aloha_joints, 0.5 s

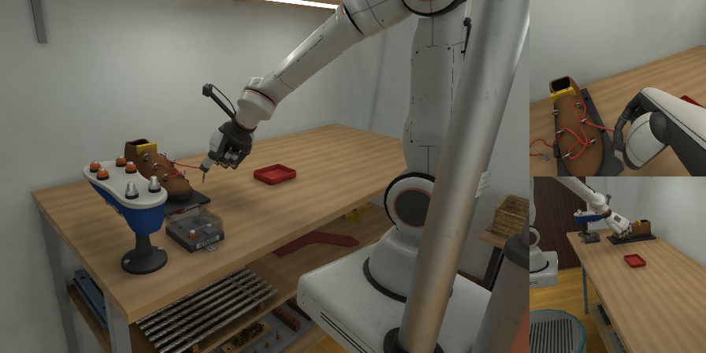R joints -17 2 128 -43 16 99, 608 182 75, 22 51 -83, 78 -60 -16, 0, tips 24 59 155, 26 76 158, 9 64 89, -14 61 80, -31 59 72. Torso joints 390. Base. Camera -253 597 445, 75 -55 -37, -58 -82 4
[-0.305, 0.027, 2.229, -0.746, 0.281, 1.735, 0.00, 0.024, 0.059, 0.155, 0.026, 0.076, 0.158, 0.009, 0.064, 0.089, -0.014, 0.061, 0.080, -0.031, 0.059, 0.072, 0.390, 0.000, 0.000, 0.000]

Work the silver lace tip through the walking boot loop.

[-0.395, -0.015, 2.274, -1.096, 0.486, 2.048, 0.00, 0.025, 0.063, 0.154, 0.027, 0.071, 0.155, 0.009, 0.063, 0.093, -0.014, 0.060, 0.083, -0.030, 0.058, 0.076, 0.390, 0.000, 0.000, 0.000]
